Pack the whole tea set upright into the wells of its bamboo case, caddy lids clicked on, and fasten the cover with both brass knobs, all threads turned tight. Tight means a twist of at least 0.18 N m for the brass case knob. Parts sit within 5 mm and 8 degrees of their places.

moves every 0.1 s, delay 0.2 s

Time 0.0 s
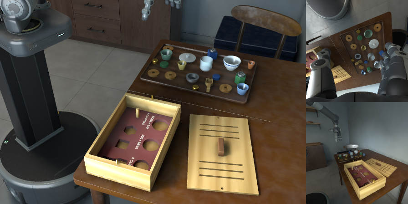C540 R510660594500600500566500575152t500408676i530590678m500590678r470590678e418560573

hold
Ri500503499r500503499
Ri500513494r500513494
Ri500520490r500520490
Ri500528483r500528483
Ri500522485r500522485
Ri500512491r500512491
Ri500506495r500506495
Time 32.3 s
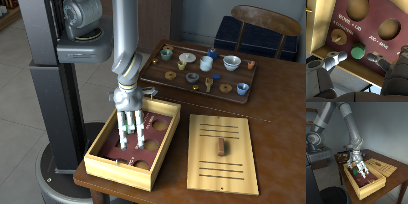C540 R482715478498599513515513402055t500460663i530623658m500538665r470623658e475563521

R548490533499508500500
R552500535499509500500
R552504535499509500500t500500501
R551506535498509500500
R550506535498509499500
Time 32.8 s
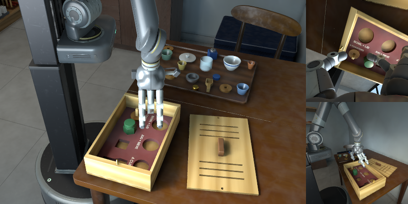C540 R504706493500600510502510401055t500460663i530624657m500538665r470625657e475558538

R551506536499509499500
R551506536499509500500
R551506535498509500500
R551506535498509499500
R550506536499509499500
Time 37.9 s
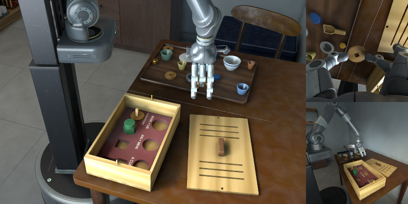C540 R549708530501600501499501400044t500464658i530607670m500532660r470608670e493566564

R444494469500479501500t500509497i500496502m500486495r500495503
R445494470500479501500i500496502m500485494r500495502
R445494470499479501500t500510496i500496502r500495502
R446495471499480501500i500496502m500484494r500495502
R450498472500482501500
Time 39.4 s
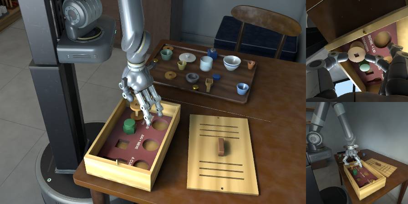C540 R489714496499600501571501429044t500464658i530595676m500532660r470596675e468556535

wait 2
R500501500498499501500
R500503499496498502500
R501505499
R501505500
R500506499
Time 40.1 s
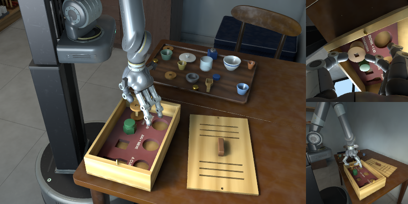C540 R489714496498600498572500430044t500464658i530595676m500532660r470596675e470556535

R499506500
R500505500
R500504500
R500505500500501500500
R500507500500502500500
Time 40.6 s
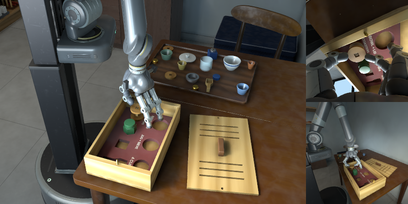C540 R489717496497600498572500430044t500464658i530595676m500532660r470596675e473558533

R500508500501502500500
R500509501500501500500
R500509501500501500500
R499509501500502499500
hold
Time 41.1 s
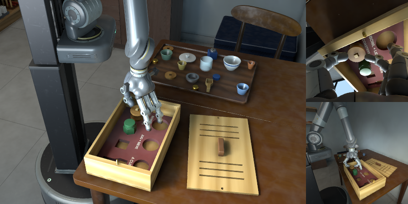C540 R489720496495600500569503428044t500464659i530595676m500531660r470596675e476560532

R499505501
R499504501498499498500
hold
hold
Rt500508497m500488495r500499501
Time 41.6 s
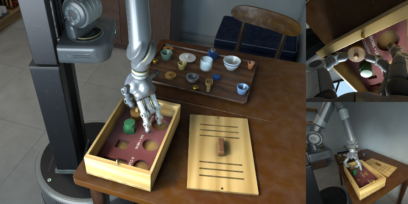C540 R489721496493600502567506426044t500464659i530595676m500531660r470596675e479562531

Rt500503499m500496499r500499500
Rt500499501m500501500r500500499
Rt500498502m500502500r500501500
Rt500496506m500504500r500501500
hold
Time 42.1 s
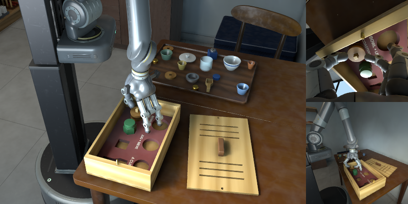C540 R489722496493600501567506426044t500463659i530595676m500531660r470595675e479562531

Ri500504498m500504502r500503498
Rt500496502
R498500502t500497500
R498491502t500495500
R499480503t500497498
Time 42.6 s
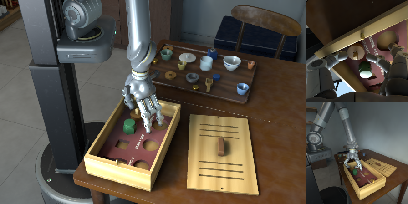C540 R489722495494600501568505427051t500461665i530598674m500536662r470599674e479562530

R506467507499498498500t500499496
R516462513499496499500t500502497i500505498m500501502r500505498
R529473523500494500500t500503498i500512493r500512494
R541489533500492500500t500501499i500520488m500500501r500515491
R547500537500491500500i500518489r500515490
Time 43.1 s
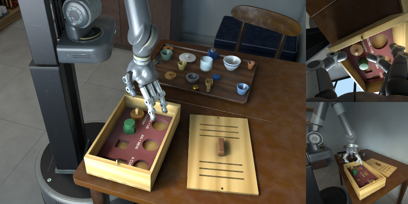C540 R494708500496600499571502429054t500460662i530601673m500537663r470602672e468554541

R547504539501491500500i500513491r500513490
R546505539501491499500i500507494r500510492
R546505538501491498500
R546505538501490498500i500503497r500504497
R546505538500490499500t500500501
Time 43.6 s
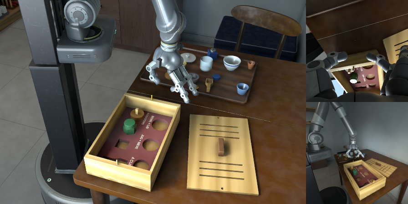C540 R518708521496600499582503442053t500461661i530622659m500537664r470622659e474556550

R546505538500491499500
R546505539501491498500
R546505538501491498500
R546504537501491499500
R546505538501491499500
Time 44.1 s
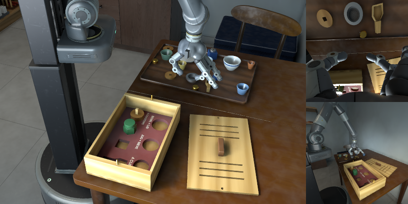C540 R544711542498600499591501458053t500461662i530624657m500537664r470625657e487562559

R545506538501491498500
R543508535501491498500
R539510532501492499500
R531514525500494499500
R523516519500495499500
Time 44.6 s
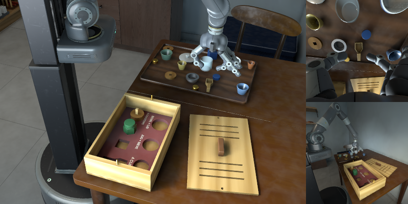C540 R568714563499600500597501474053t500461662i530624657m500537664r470625657e499572567

R513514511
R506511503
R502506500
R500502500501500499500
hold
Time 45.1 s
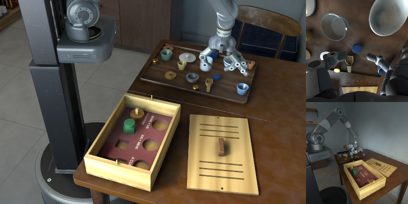C540 R577722571499600499598501480053t500461662i530624657m500537664r470625657e508582571

hold
hold
R500505499t500504496m500496496
R500510499t500505496m500495496
R500512499m500495497
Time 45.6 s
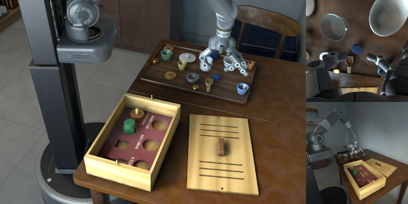C540 R577722571500600500598500480053t500461662i530624657m500537664r470625657e508582571

R500511500m500496500
R499511500m500497500
R499512499t500501501
R500511499t500498502m500498499
R500510500t500502501m500500499
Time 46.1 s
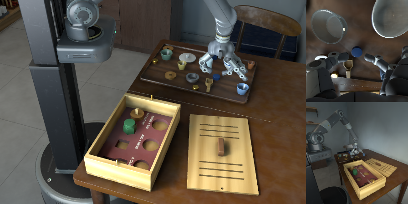C540 R577728570500600500598500480041t500466657i530624657m500530660r470625657e511585571

R499509500t500502500m500501500
R500507500m500501500
hold
hold
hold
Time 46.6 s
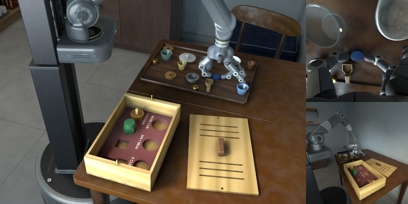C540 R577733570500600500598500480040t500467658i530624657m500530660r470625657e513588571

Rt500505500m500495501
hold
Rm500495500
Rt500504500m500495500
Rt500502498i500499501m500494497r500499501
Rt500509495i500496504m500483492r500496503
Rt500515491i500493506m500474484r500492506
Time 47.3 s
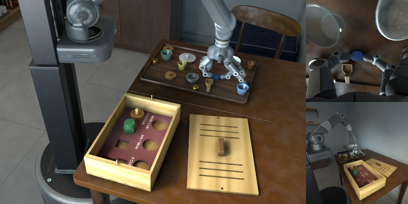C540 R577733570500600500598500480032t500471659i530624657m500526661r470625657e513588571

Rt500517491i500492506m500473484r500493506
Rt500518491i500492506m500472484r500492506
Ri500492506r500492506
R500495500i500492505r500492506
R499485501500499500500i500492505m500471484r500492505
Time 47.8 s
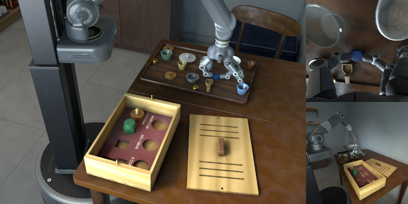C540 R577733570500600500598500480028t500473657i530616664m500524659r470617663e513588571

R499470506500496500500i500492505r500492505
R500456513500493500500t500517491i500492505m500474485r500493505
R501454526500485500500t500516491i500492505m500476486r500492504
R501462542499476501500t500515492i500491504m500477488r500495503
R501475553499470501500t500514493i500493503m500479489r500500499
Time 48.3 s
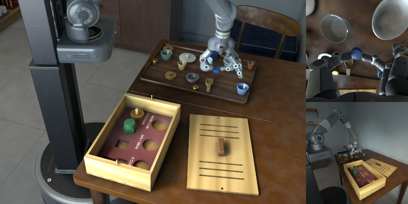C540 R577721573501600500599500485027t500473658i530605671m500522660r470606671e507581571

R501489558500467501500t500513493i500495502m500480489r500498501
R502499554500469500500m500480490
R501505548500473500500t500512493m500481490r500496502
R500509539500478500500t500512494
R500513528501484500500m500482491
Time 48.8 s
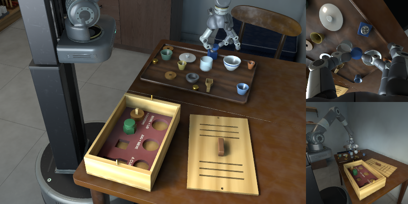C540 R577709600500600500592500539027t500473658i530595676m500522660r470600674e503578578

R501513518501490500500r500498500
R501512508500495500500
R500507503r500498501
R499503500
hold
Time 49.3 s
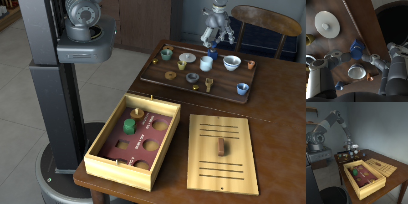C540 R577715614500600499578501563027t500473658i530595676m500522660r470596676e507584583

R500500500
hold
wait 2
R501502499501499500500
R502505499
R501507499500499500500
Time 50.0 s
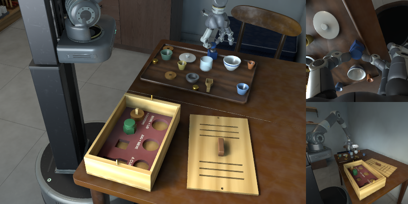C540 R577716614500600500578500563027t500473658i530595676m500522660r470595676e507585584

R500507500
R500505500
R500503499
R500502500
R500503500
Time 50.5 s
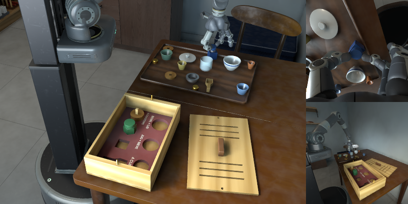C540 R577719614500600500577500564027t500473658i530595676m500522660r470595676e508587583

R500504500
R500506500
R500506500t500513493m500480490
Rt500514493m500478489
Rt500515493m500476488
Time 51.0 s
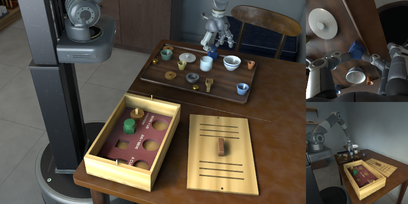C540 R577720614500600500577500564027t500473657i530595676m500523660r470595676e509587584

Rm500476487
hold
R500499499
R500495499
R500491500
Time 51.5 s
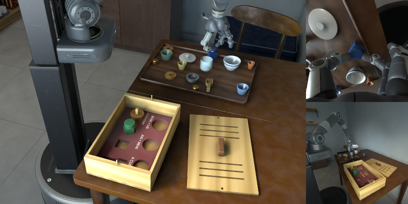C540 R577720614500600500577500564027t500473657i530595676m500523660r470595676e509587584

R500488500t500514493m500478488
R500491500t500513493m500479489
R500494500m500480490
Rt500512494
Rm500481490
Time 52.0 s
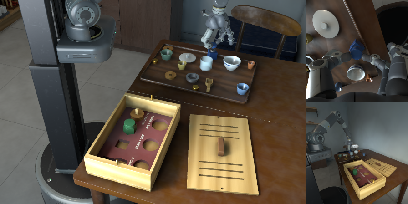C540 R577716614500600500577500564027t500473658i530595676m500523660r470595676e507585583

hold
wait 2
R501502499
R502505498
R501509499
R500510500
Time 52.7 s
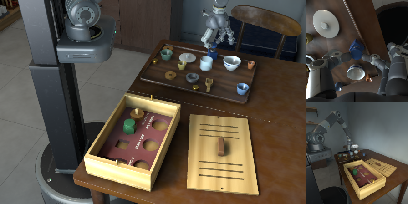C540 R578716614500600500577500564027t500473658i530595676m500523660r470595676e507585583

R500507500
R500504500
R500503500
R500503500
R500504500
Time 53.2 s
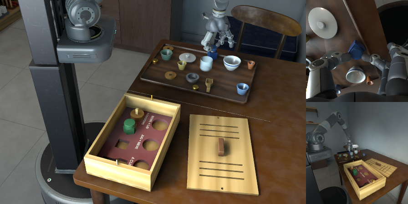C540 R578720614500600500577500564027t500473658i530595676m500523660r470595676e509587583

R500506500
R500504500
hold
hold
hold
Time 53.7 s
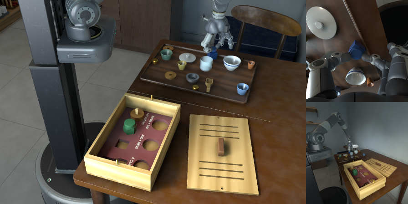C540 R578722614500600500577500564027t500473658i530595676m500523660r470595677e510588584

R500504500
R500508500
R500510500
R500513500t500514494m500477488
R500513500t500516494m500473485
R500513500t500517494m500471483
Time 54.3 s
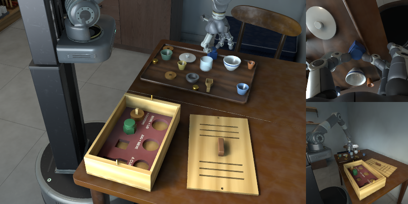C540 R578723614500600500577500564027t500473656i530595676m500523660r470595677e510589584

hold
R500512500
R500505500
R500497500
R500491500
R500486500
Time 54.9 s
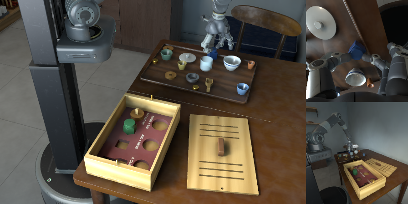C540 R578723614499600500577501564027t500473656i530595676m500523660r470595677e510589584

R500484500t500516492m500474485
R500487500t500515492m500476486
R500493499t500514493m500478488
Rt500513493m500479488
Rm500480489
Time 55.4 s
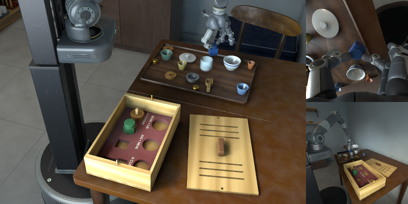C540 R578716614500600500577500564027t500473658i530595676m500523660r470595677e508585583

Rm500480490
R499498500t500512494m500481490
R498490497
R494481491500501500500
R485477477499502501500
R476478464499503501500
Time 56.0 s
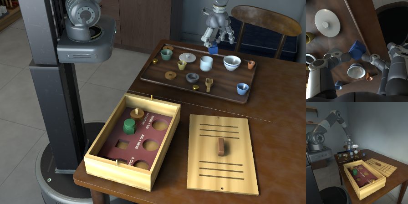C540 R577713613500600500577500564027t500473658i530595676m500523660r470595677e507584582

R470483455500504501500m500482491
R467488450500504501500
R466492449499504501500
R466493449499504502500
R466493449499504502500
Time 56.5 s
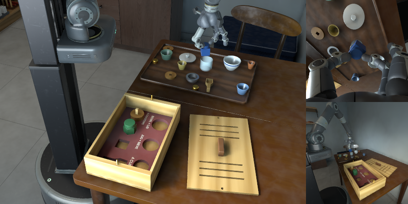C540 R563704590499600500581501559026t500473658i530595676m500523660r470595677e495569572

R466494449499504501500m500483492
R466494449499504501500
R466494449499504502500t500512493
R466494449499504502500
R466494449499505502500
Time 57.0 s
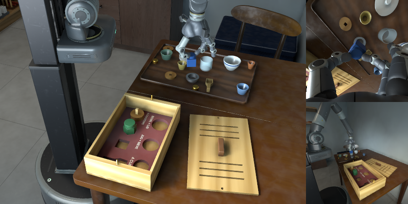C540 R544700562498600499585502553027t500473658i530595676m500523660r470595677e481559560

R466493449499505501500
R467493449499504501500
R467494448499504502500
R467494449499504502500
R467494449499504501500
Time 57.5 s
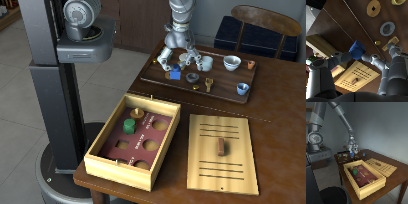C540 R526697533497600498589504545027t500473657i530595676m500523660r470595677e467553551

R466494449499504501500
R466493449499504502500
R466493449499504502500
R467494449499505501500
R467494448499505501500
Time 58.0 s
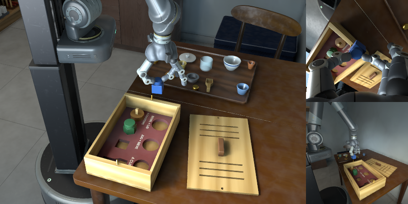C540 R507693505494600498592506539027t500473657i530595676m500523660r470595677e458551546

R467494448499504502500m500484493
R467495449499504502500
R467501450499504501500
R469509453499504501500
R475521461499503501500
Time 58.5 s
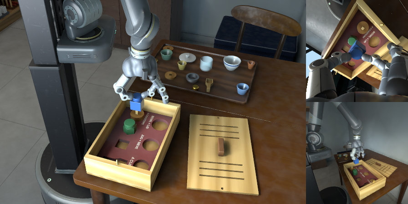C540 R489691476493600498595507531027t500473657i530595676m500523660r470595677e457551538

R481530471499502501500e522515471
R488533482499501501500
R495532490
R498528496
R499522499
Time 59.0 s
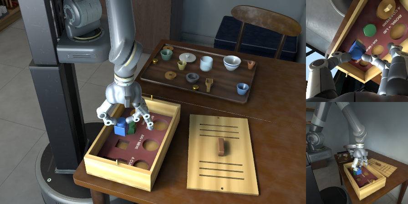C540 R478704460491600499596509526027t500473657i530595676m500523660r470595677e466559523

R500516500
R500510500
R500505501
Rm500485494
hold
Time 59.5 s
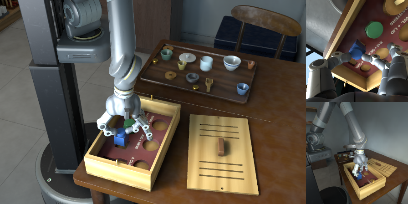C540 R477714459491600498596509526027t500473657i530595676m500523660r470595677e471564515

hold
hold
R501501499t500511493
R502502497500499499500m500485494
R501503498
R500503500
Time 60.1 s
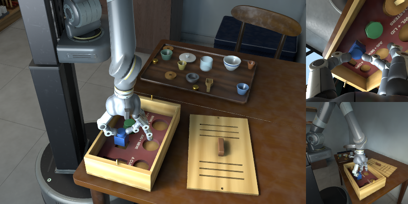C540 R477714459491600498596509526027t500473657i530595676m500523661r470595677e471564515

R500502500
R500503500
R499507500
R499510500
R500509500
